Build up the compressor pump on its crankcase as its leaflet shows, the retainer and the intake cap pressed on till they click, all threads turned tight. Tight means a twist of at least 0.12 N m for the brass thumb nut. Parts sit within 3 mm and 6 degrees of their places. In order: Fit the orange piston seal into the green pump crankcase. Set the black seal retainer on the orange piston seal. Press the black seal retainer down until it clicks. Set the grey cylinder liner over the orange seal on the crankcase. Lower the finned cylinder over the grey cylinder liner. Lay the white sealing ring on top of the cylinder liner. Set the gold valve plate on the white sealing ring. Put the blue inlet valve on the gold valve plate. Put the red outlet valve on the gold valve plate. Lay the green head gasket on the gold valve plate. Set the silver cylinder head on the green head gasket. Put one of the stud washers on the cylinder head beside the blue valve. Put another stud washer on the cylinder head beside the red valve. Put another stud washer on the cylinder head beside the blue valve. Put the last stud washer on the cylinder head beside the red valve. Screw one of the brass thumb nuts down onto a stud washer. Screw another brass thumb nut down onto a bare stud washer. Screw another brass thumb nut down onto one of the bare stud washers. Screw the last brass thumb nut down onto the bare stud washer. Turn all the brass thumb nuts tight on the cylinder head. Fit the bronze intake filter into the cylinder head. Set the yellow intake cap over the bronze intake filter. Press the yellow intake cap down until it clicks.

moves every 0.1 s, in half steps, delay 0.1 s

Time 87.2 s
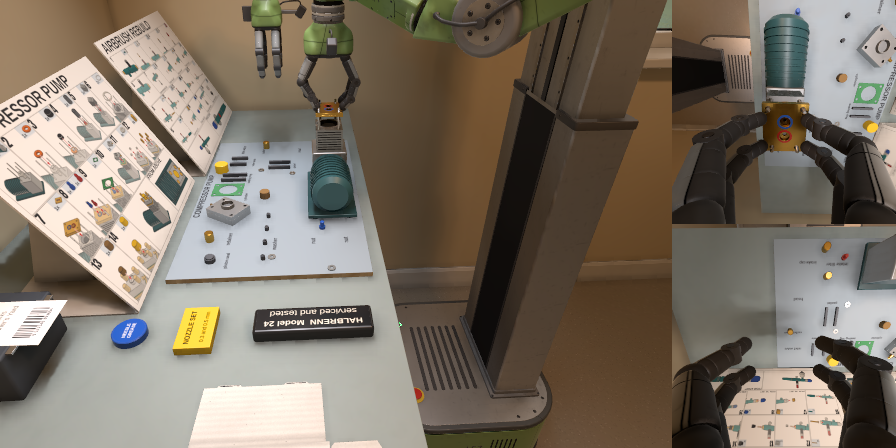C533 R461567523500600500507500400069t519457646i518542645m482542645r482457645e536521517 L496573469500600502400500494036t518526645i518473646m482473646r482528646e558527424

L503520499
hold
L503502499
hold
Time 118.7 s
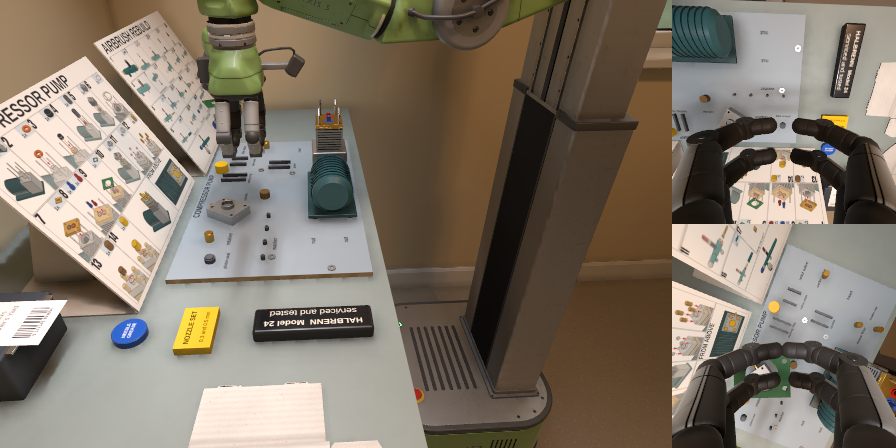C533 R451564469487597521586501551000t518492630i518505630m482512631r482488631e527513494 L467567400500600500506500400014t518515631i518485631m482485630r482515631e542520412

R576530542500458500500e584522548 Le498502499
R549580529500460500500e563536537
R522614514502462501500 L501500503500500500500
R507624505502464501500 L498502499
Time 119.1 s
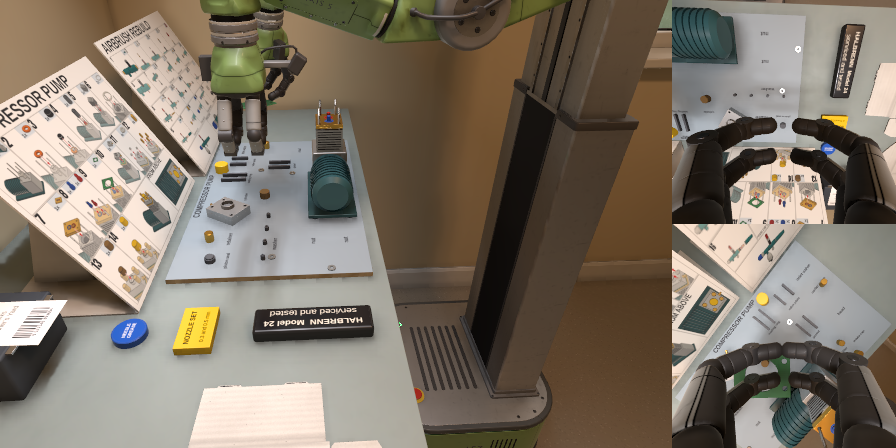C533 R462577475481597516567501574000t518492630i518505630m482512631r482488631e541521502 L468567400500600500506500400014t518515631i518485631m482485630r482515631e542521412

R500624500501466503500
R500622500503466503500
R504614502503468503500
R506602502500472504500
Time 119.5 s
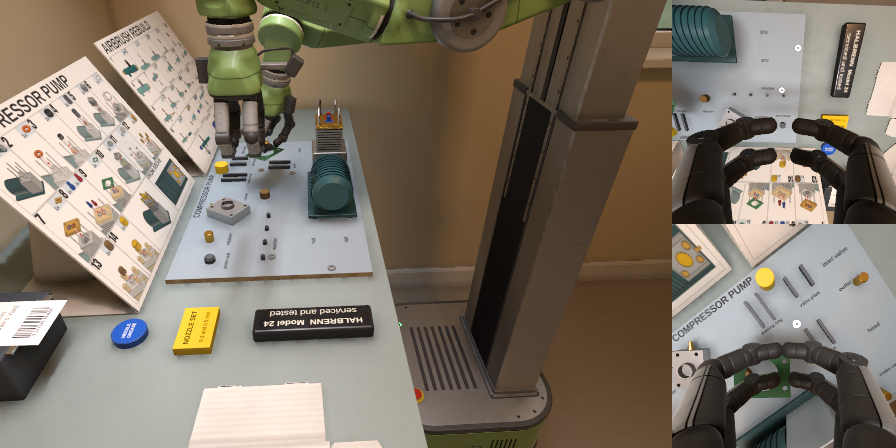C533 R462602475477596514548499588000t518492630i518505630m482512631r482488631e544530503 L467567400500600500506500400014t518515631i518485631m482485630r482515631e542521412

R506574502500480504500
R504548502500486504500
R500520500
R502508501
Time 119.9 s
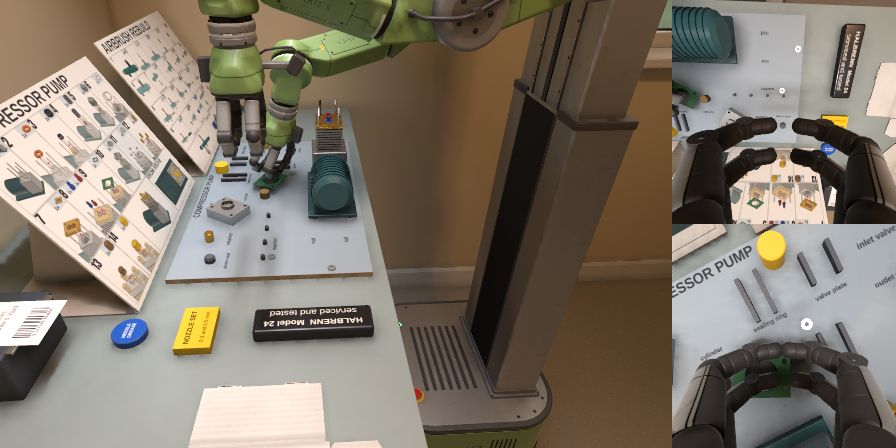C533 R462614475473596511538500593000t518492630i518505630m482512631r482488631e544533504 L467567400500600500506500400014t518515631i518485631m482485630r482515631e542521412

hold
hold
hold
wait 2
R500502500
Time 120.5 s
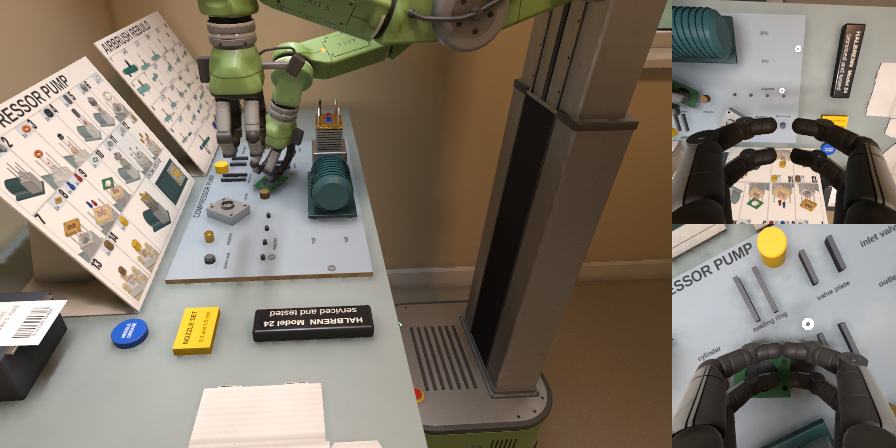C533 R462614475473596511538500592000t518492630i518505630m482512631r482488631e545533504 L467567400500600500506500400014t518515631i518485631m482485630r482515631e542521412

R500506500
R500508500499500497500
R499508502
R499504502
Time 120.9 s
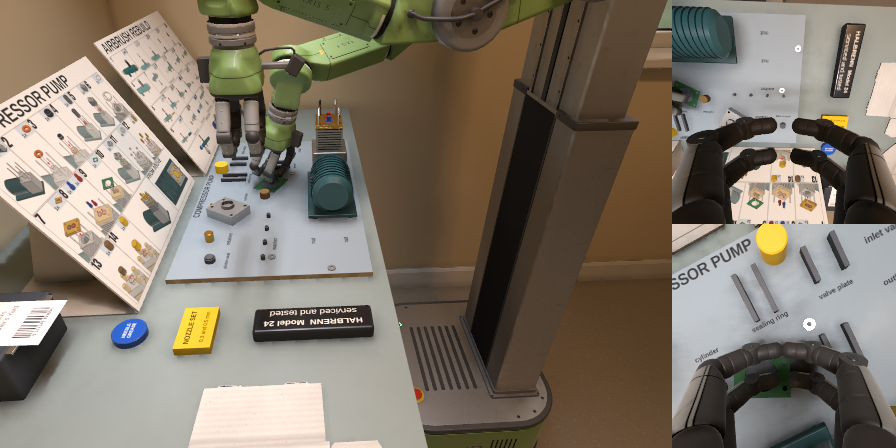C533 R462616475474596511538500592000t518492630i518505630m482512631r482488631e543533503 L467567400500600500506500400014t518515631i518485631m482485630r482515631e542521412

R502502501
hold
hold
R502498501
R502496501t500499500i500501500m500499499r500502499
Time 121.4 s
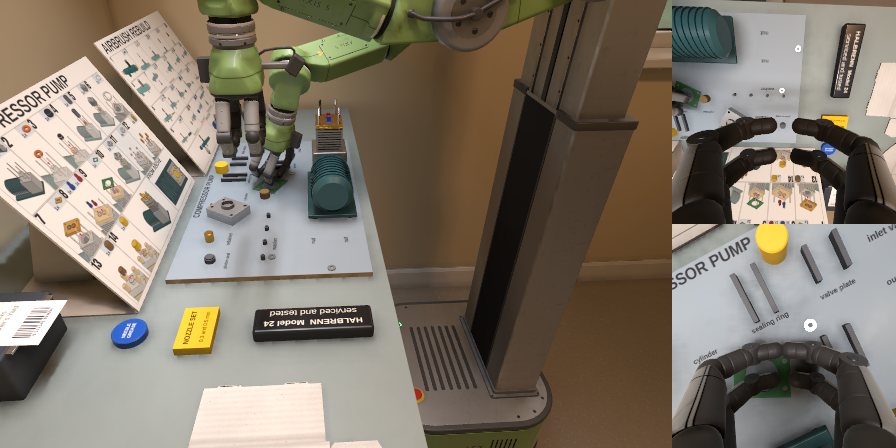C533 R462616475474596511538500592000t518492630i518505630m482512631r482488631e543534503 L467567400500600500506500400014t518515631i518485631m482485630r482515631e542521412

Rt500494500i500507500m500502499r500498499
Rt500491501i500511501m500505500r500495500
Ri500510501m500505500r500494500
Rr500496500
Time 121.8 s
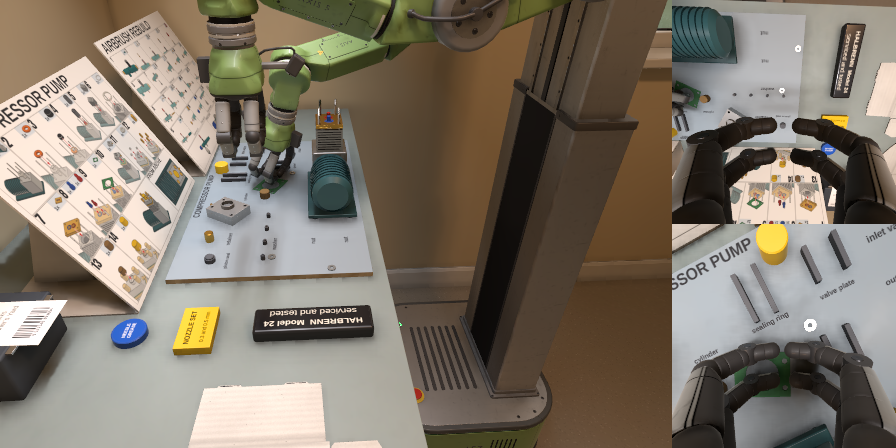C533 R462616475474596511538500592011t518485631i518513630m482515631r482486631e543533503 L467567400500600500506500400014t518515631i518485631m482485630r482515631e542521412

Ri500503500
R502496501t500499500i500502500m500501500r500499500
R502484501497506501500t500494500i500507500m500506500r500494500
R503470499494516500500t500488500i500512500m500512500r500488500
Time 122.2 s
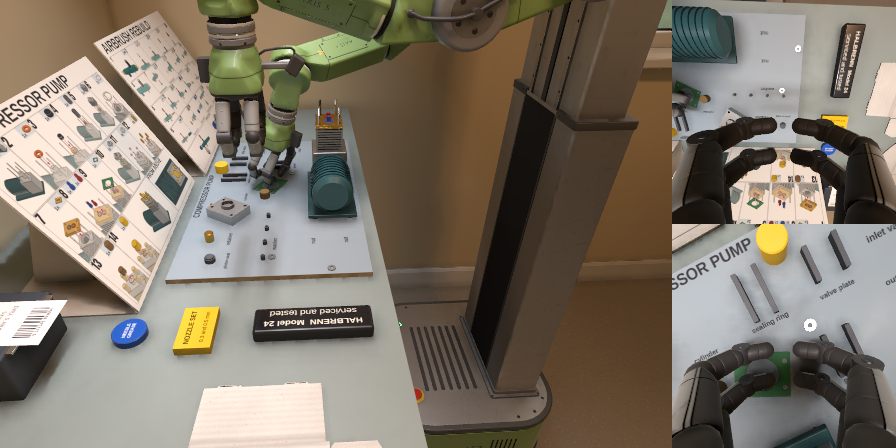C533 R462615475474596511538500592019t518482631i518517631m482517631r482483631e544533504 L467567400500600500506500400014t518515631i518485631m482485630r482515631e542521412

R503460493486546496500t500485502i500516503m500516503r500484503
R503456488476578495500t500488503
R502462484475594492500
R502470484476598490500r500497501
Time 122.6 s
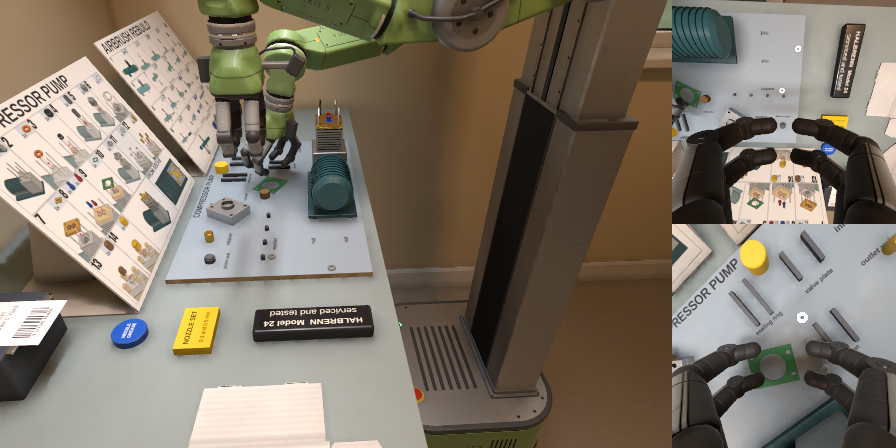C533 R462607473480598508571509569050t518467633i518533633m482533633r482467633e541532503 L467567400500600500506500400014t518515631i518485631m482485630r482515631e542521412

R502476484479602489500
R502480484481602488500
R504490484485600485500e466488488
R504500486488592486500
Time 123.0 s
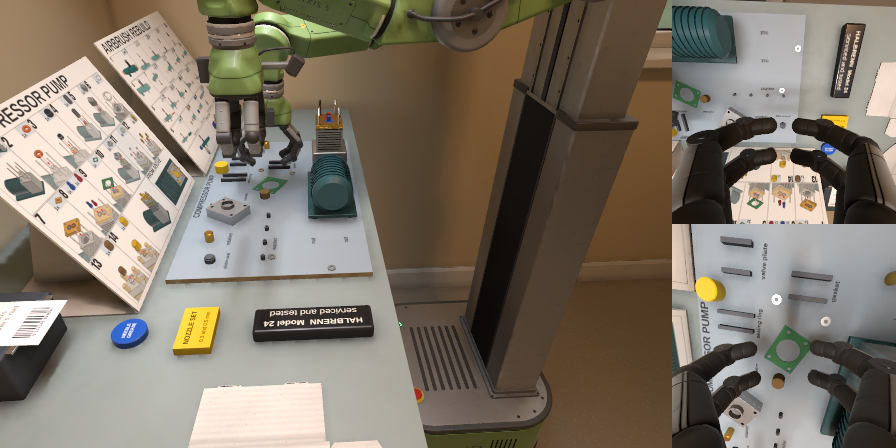C533 R463603469493600503600507503053t518465634i518534634m482534634r482466634e535530501 L467567400500600500506500400014t518515631i518485631m482485630r482515631e542521412

R502512490493566491500
R502522494496536494500
R503518499
hold
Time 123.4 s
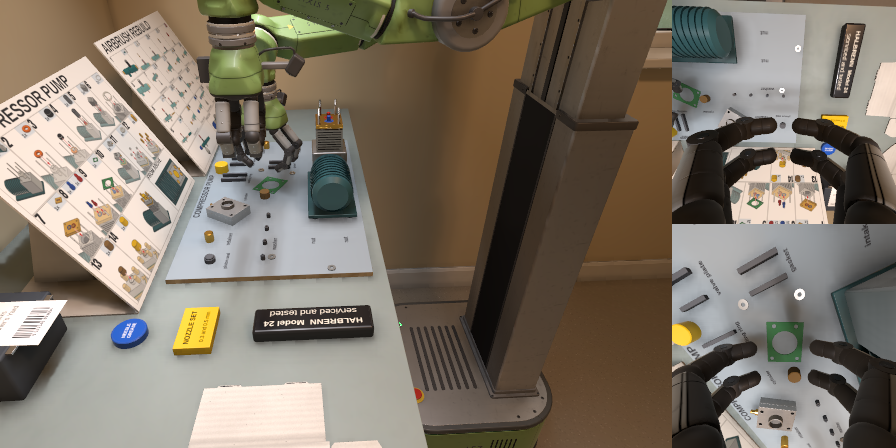C533 R463606467500600500593500462053t518465634i518534634m482534634r482466634e532530500 L467567400500600500506500400014t518515631i518485631m482485630r482515631e542521412

R501500503500500500500
hold
R502498501
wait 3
R504506502
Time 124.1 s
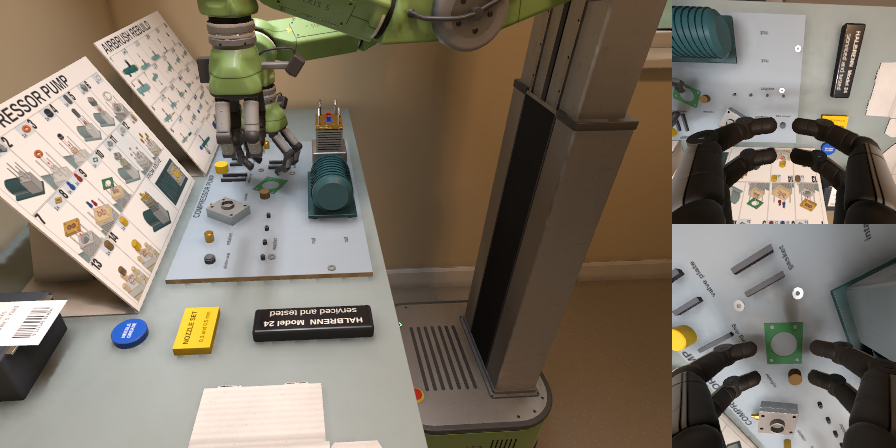C533 R463606467501600500593499462053t518465634i518534634m482534634r482466634e532530499 L467567400500600500506500400014t518515631i518485631m482485630r482515631e542521412

R504514502
R502526501
R502532501499500502500
R502534501
